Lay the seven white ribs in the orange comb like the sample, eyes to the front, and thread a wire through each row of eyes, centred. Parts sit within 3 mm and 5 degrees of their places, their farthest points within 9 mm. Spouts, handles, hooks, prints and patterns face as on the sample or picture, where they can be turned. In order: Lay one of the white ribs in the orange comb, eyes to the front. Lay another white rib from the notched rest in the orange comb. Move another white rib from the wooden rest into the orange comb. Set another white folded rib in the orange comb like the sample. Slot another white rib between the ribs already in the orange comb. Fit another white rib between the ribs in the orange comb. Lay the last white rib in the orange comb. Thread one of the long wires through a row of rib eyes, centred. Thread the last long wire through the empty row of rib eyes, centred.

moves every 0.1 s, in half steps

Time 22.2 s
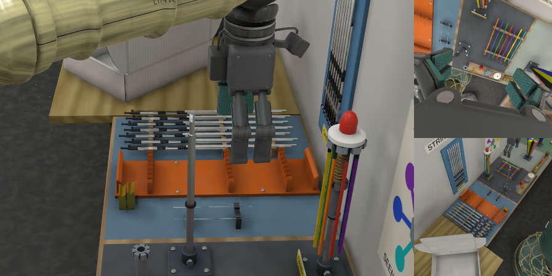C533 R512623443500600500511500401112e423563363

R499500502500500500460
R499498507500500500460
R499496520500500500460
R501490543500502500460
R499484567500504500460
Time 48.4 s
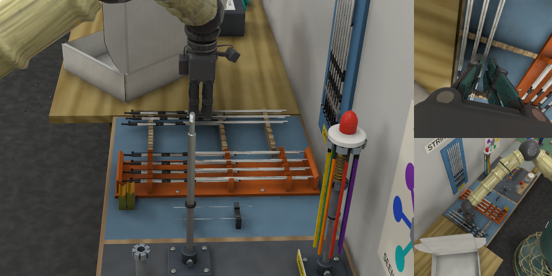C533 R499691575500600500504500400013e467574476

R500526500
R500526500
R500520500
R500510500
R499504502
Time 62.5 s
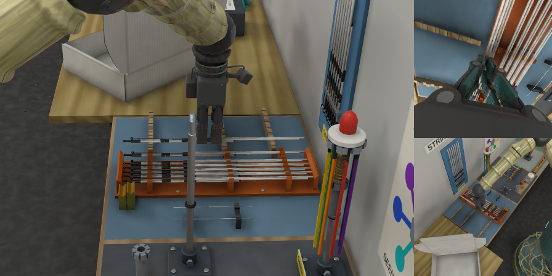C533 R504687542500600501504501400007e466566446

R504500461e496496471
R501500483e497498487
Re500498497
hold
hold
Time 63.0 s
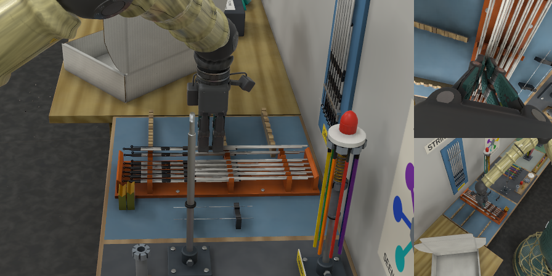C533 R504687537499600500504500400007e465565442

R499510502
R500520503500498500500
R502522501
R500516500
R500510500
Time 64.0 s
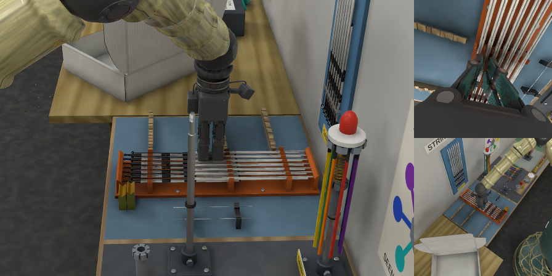C533 R504691537499600500505500400013e467567444

R501492498
R506482492498502499500e496496492
R520480473490502502500e498496490
R537484450481502505500e501500496
R551492430475502505500e504506501
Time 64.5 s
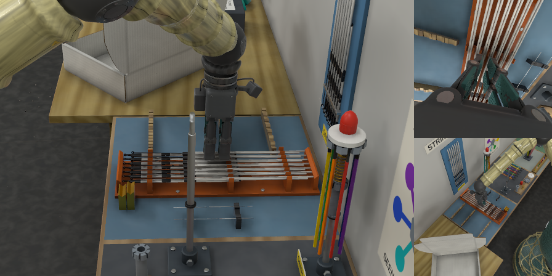C533 R509688531498600493504493400013e467567442

R557498420472502505500e506510505
R561500415471502507500e509514511
R560502417471502507500e511516515
R549512426476500506500e511516512
R536522436482500503500e512518507
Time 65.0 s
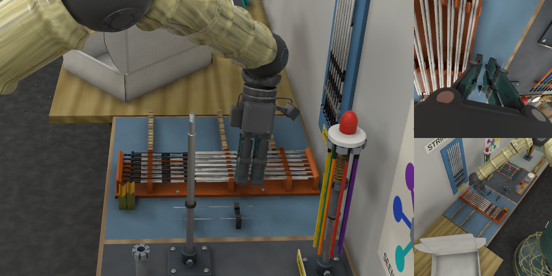C533 R524689510492595470504470405013e469570444

R519524456489500501500
R506520477
R499512492
hold
R500500500
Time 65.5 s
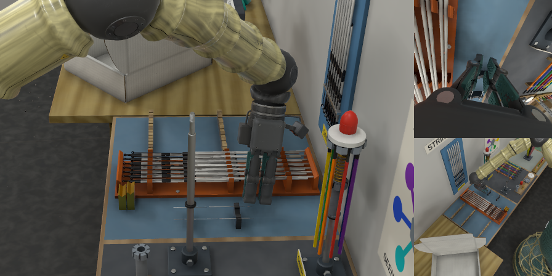C533 R526693503491593466504466406013e470572443

hold
R500500500
R499510502
R500518503
R502520501
R501516496
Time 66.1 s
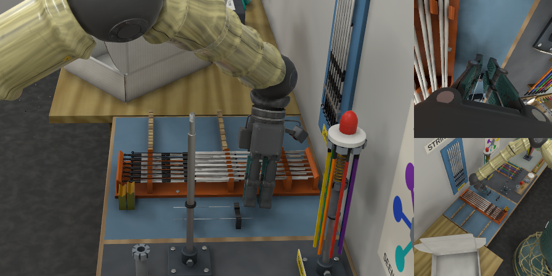C533 R526696503491593465504466406013e471574445

R500510494
R500506497
R500502500500498500500
hold
hold
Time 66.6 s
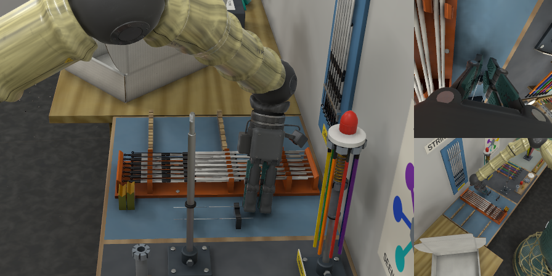C533 R526698503491593465505466406013e472574445

R500498500500500500487
hold
R500500500
hold
hold
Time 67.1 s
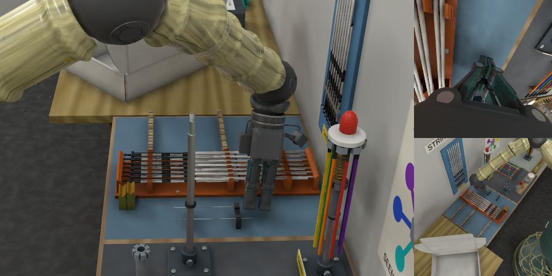C533 R526698503491593466505466406000e472574444

hold
R500496500
R500486500e498496490
R499472502
R493452505
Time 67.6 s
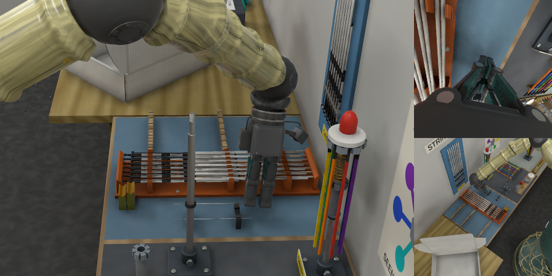C533 R526695503491593466505466406000e471573443

R487442510500498500500
R476452516503486503500e482474487
R467472524506474505500e489484483
R456490531506466505500e492490485
R449496536506464505500e492490491
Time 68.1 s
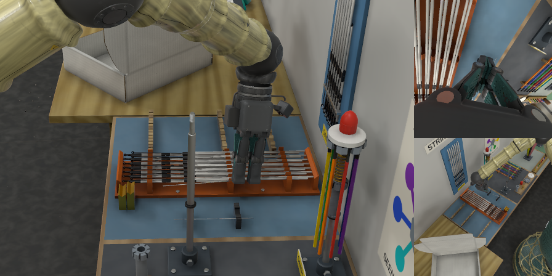C533 R519685508495595468521469407000e467567441

R447500539508464506500
R447500539510464506500
R448502537509464505500
R445500537509464505500e499498492
R447502539508464506500e502504491
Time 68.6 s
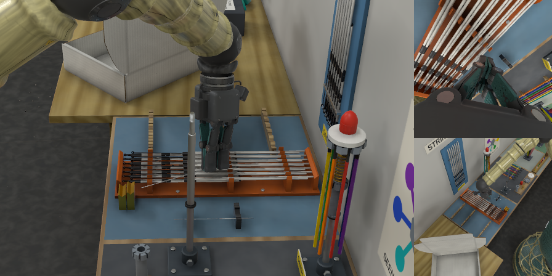C533 R505685518501597474553478418000e465565439

R447502539508464506500e502504494
R445502540508462506500e503504497
R447500539509462505500e503502497
R445502537509464505500e504506498
R445500537508464506500
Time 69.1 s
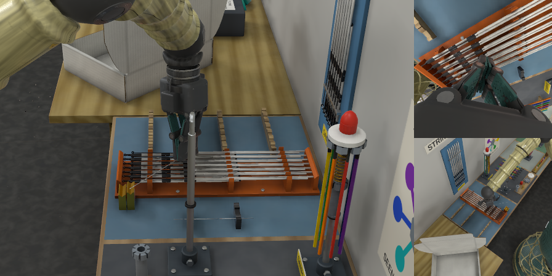C533 R490685528504598482579486440000e466565439

R445500537508464506500
R447500539509464505500
R447502539509464505500e510514501
R447502539508464506500
R445502537508464506500
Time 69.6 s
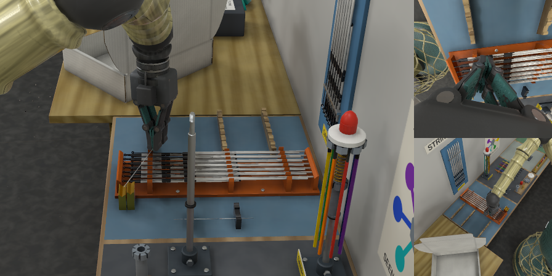C533 R476686538504599490595493469000e467568440

R444500539509464505500
R445500537509464505500e513520506
R448500537508464506500
R459502531508472506500
R469500521505480504500
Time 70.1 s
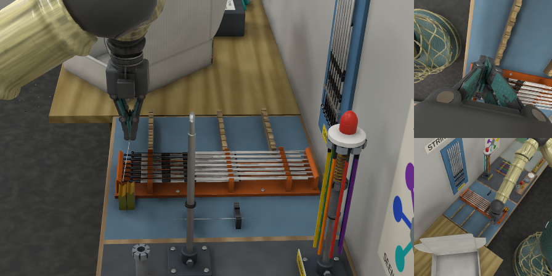C533 R462686548501600498600499500000e470572443

R484500510503488503500
hold
R500500500
hold
hold
hold
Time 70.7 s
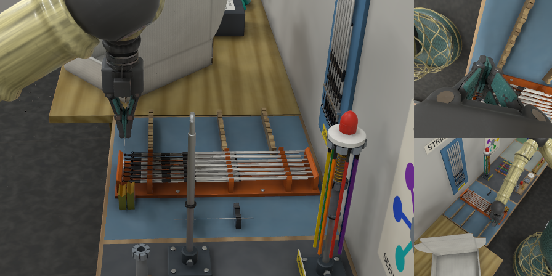C533 R460686549500600500600500506000e470573443

R498500512
R492500528
R486502554e502506554
R482504574e504510574
R484504591e500512587
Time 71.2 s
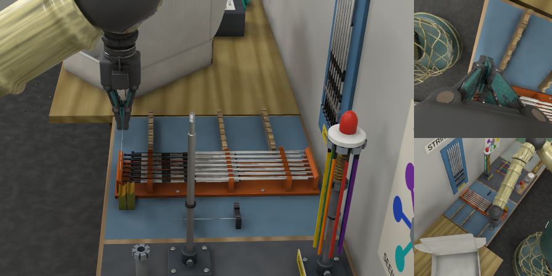C533 R457686560499600499600501506000e471574454

R487506593e496514588
R490510578e498516574
R496516554e500516552
R500522528e502516528
R499524510e504514514
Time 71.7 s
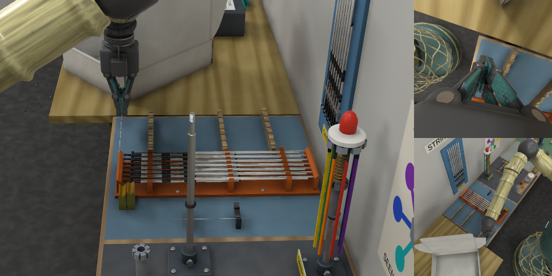C533 R455690577499600499600501506000e471578471

R499514502e503506505
R498506499e502502501
Re501502498
hold
hold
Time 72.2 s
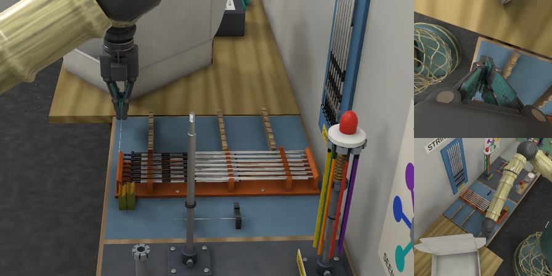C533 R455692577500600499600500506000e471579472

R499498507
R501498514
R506502518
R511508515
R513510506
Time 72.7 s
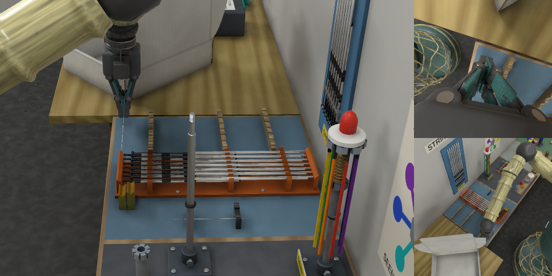C533 R456693581500600500600500506000e471580475

R511510499
hold
R501502498
hold
hold
R501498496
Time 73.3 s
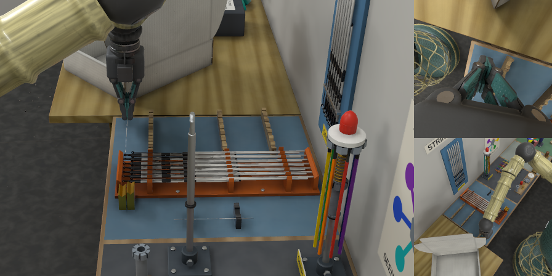C533 R458694580500600500600500506000e471581475

R501498490
R500498484e503500487
R500500482e504500483
R502500478e504498480
R502500473e502494476
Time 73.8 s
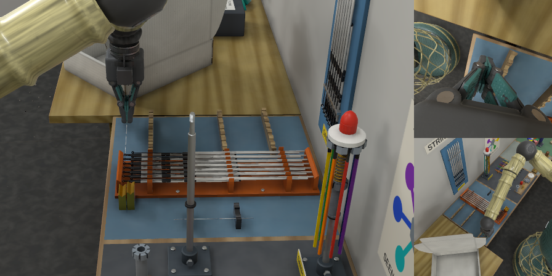C533 R458694576500600500600500506000e472580471

R502500470e502494476
R502500470e501494474
R500500472e501494474
R500500472e502496476
R500498472e502496476
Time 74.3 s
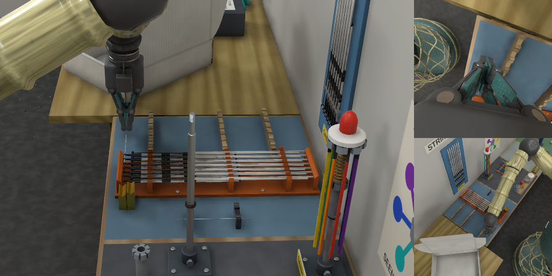C533 R459694568500600500600500506000e472578464

R502500470e501494474
R503500471e501494474
R502500470e501496474
R502500470e501496474
R500500472e499496476
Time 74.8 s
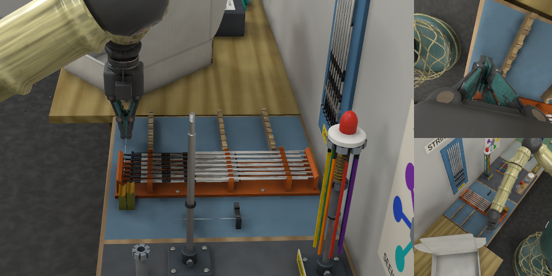C533 R459694560500600500600500506000e473577457

R500500472e499496476
R502500473e499496476
R502500476497500500500e499496483
R500500482496500499500e498496493
R500500484
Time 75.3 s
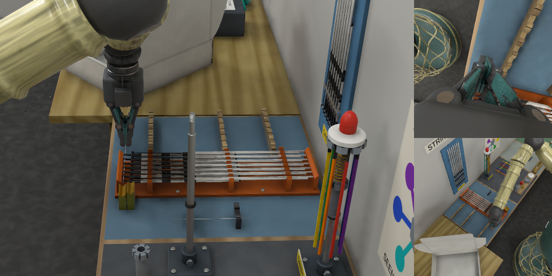C533 R459694554500600498600500506000e472576451

R500500484
R502500486
R500500487
hold
R500498497
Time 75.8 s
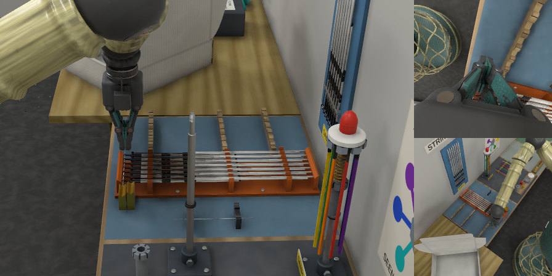C533 R459694550500600498600500506000e472575449

hold
hold
hold
hold
R501500493
R502500486
